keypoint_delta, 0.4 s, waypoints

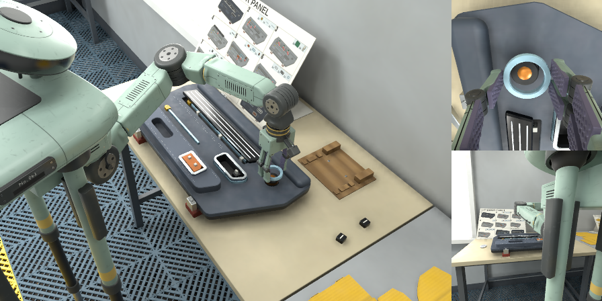R 140 971 939, 0 100 -1, -84 0 -54, 54. Base. Camera 1903, 0 69 72, 100 0 0

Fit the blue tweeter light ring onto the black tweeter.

R499514508495499496508499505 B500500500
